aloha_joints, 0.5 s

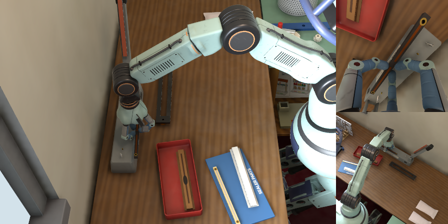R joints -11 34 73 -3 61 7, 569 114 86, 1 0 -100, 100 9 1, 15, tips 0 -17 132, 12 8 132, -12 8 132. Torso joints 165. Base. Camera 287 1017 1317, 12 -62 -77, -99 -9 -8
[-0.198, 0.601, 1.273, -0.046, 1.071, 0.123, 0.10, 0.000, -0.017, 0.132, 0.012, 0.008, 0.132, -0.012, 0.008, 0.132, 0.165, 0.000, 0.000, 0.000]

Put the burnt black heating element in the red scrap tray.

[-0.369, 0.500, 1.525, -0.098, 0.937, 0.258, 0.08, 0.000, -0.014, 0.130, 0.012, 0.006, 0.131, -0.011, 0.007, 0.130, 0.165, 0.000, 0.000, 0.000]
